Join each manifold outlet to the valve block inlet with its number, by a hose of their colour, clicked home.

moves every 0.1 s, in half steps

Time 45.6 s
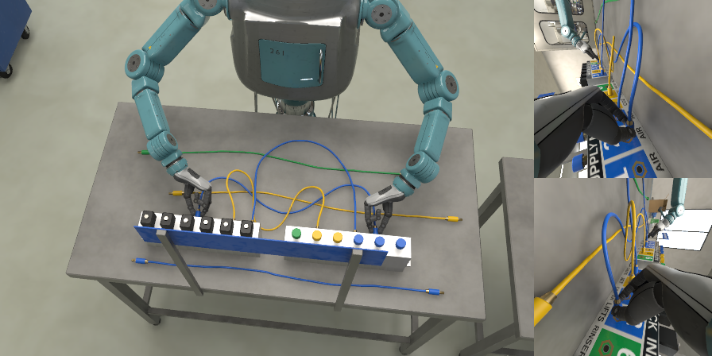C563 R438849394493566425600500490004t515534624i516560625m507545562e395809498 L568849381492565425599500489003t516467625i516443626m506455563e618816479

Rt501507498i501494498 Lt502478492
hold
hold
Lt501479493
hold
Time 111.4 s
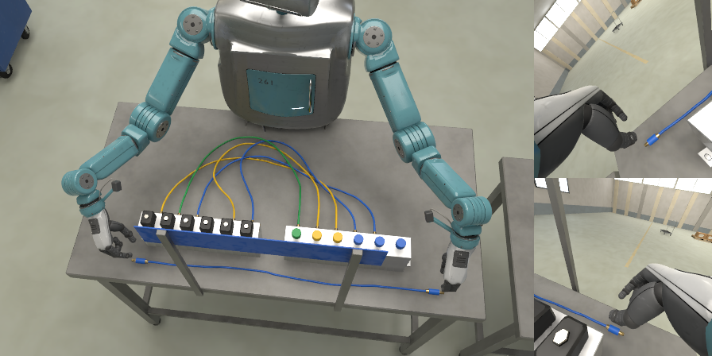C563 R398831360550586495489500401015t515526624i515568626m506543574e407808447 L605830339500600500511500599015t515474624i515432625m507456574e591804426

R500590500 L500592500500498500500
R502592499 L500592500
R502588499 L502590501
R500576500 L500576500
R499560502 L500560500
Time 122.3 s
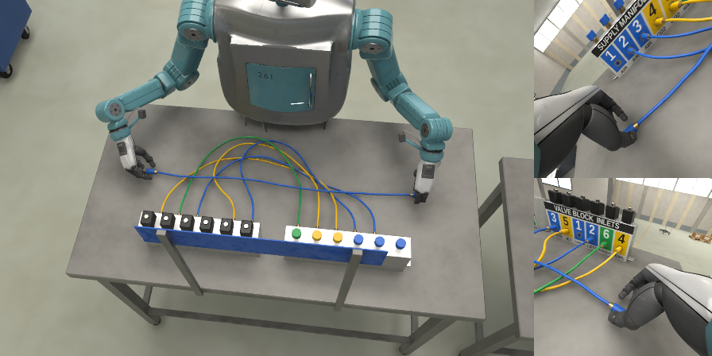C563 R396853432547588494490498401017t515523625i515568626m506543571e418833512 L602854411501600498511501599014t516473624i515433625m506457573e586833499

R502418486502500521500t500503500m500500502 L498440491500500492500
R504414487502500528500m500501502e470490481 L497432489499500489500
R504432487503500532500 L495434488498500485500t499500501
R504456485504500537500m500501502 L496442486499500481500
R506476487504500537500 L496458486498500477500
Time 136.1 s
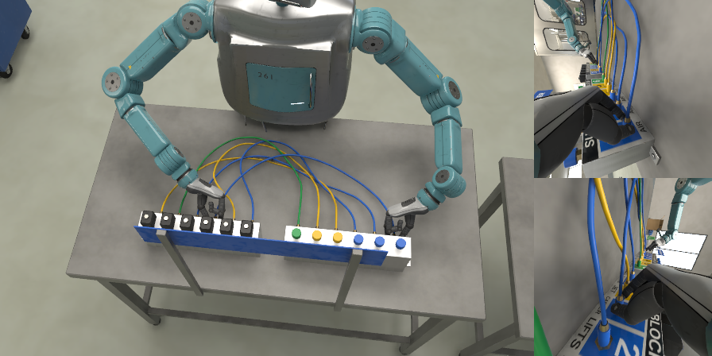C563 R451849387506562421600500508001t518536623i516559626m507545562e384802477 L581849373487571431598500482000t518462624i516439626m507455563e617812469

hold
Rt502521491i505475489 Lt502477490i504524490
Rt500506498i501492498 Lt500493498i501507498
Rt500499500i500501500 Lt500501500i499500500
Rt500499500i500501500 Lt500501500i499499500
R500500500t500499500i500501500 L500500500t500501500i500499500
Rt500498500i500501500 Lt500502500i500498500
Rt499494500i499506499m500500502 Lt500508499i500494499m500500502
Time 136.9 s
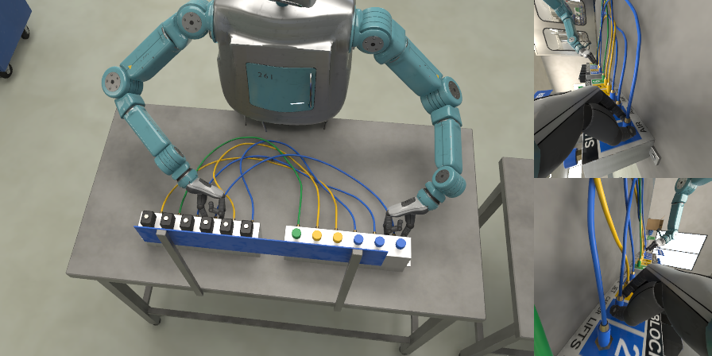C563 R451849387506562421600500508006t518533623i515563626m507545562e384802477 L581849373487571431598500482006t518466624i515435626m507455563e617812469

Rt498490501i499510499m500499505 Lt498511500i499492499m500501505
Rt498493501i500507499m500497506 Li500496499m499501506
Ri500502500m500500505 Lm499500506
R501494502m499500506 L501492502t499501500i500501500m500500506
R502470515i500499500m500500503 L502468515t499500500m500500505
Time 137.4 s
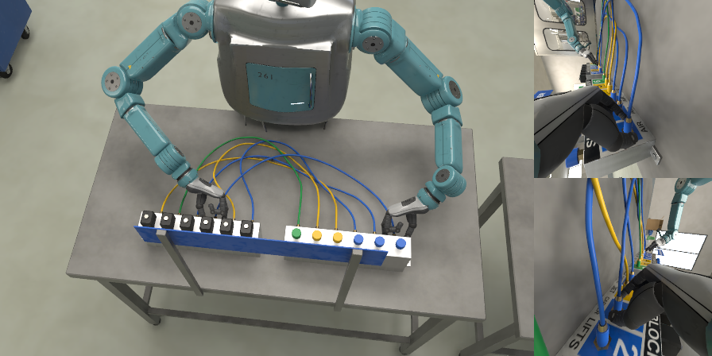C563 R451848387506562422600500508017t516525624i515570626m506544571e383802477 L582848374487571431598500482018t516476624i515430625m506456572e617812470

R502444530t499500500m500500502 L504444528
R503426540m500500502 L505426539
R505418547 L503418547m500500501
R505420554m500500502 L503420555
R506426558 L504428557
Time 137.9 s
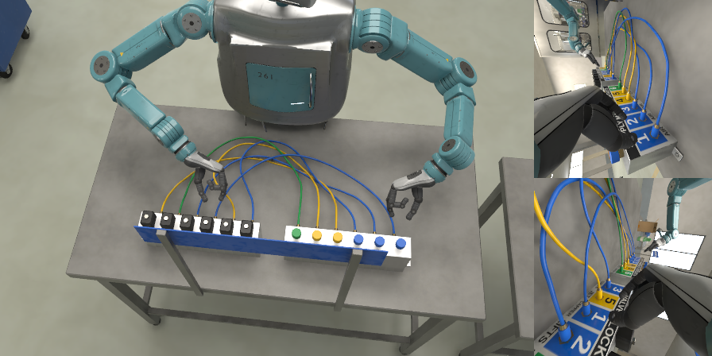C563 R452828399506562421600500508017t515524624i515570625m507543573e377794484 L583828386488571431598499482018t515476624i515430625m506457574e626803479

R506440552 L504440551
R505456539 L504456538
R503476520 L502478521
hold
hold
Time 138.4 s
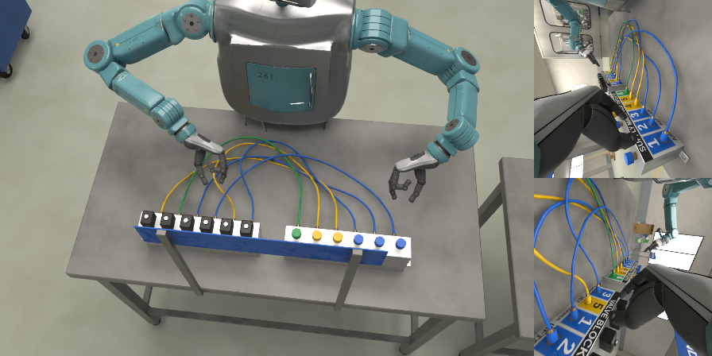C563 R453820406506562422600500508017t515524624i515570625m507543574e373788488 L584820393487571431598500482017t515476624i515430625m506457574e628800486

L501500498
R500500500
hold
R498500499
hold
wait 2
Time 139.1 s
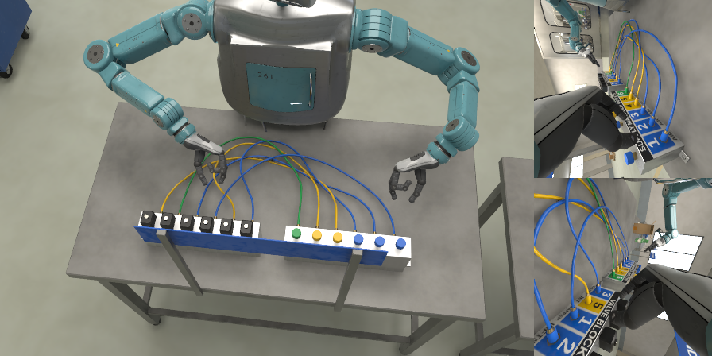C563 R453820406506562421600500508017t515524624i515570625m507543574e373788488 L584820393487571431598500482017t515476624i515430625m506457574e628800486

hold
hold
hold
hold
hold
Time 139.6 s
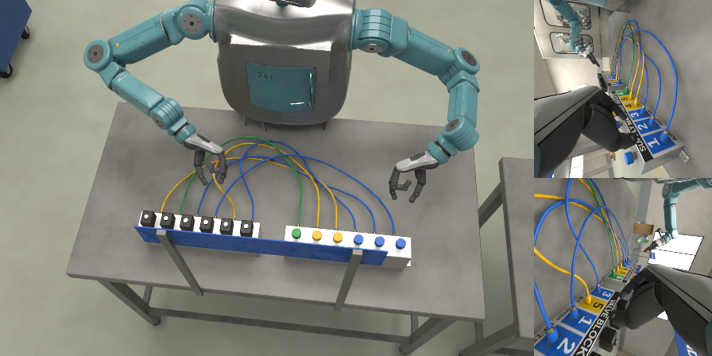C563 R453820406506562421600500508017t515524624i515570625m507543574e373788488 L584820393487571431598500482017t515476624i515430625m506457574e628800486

done
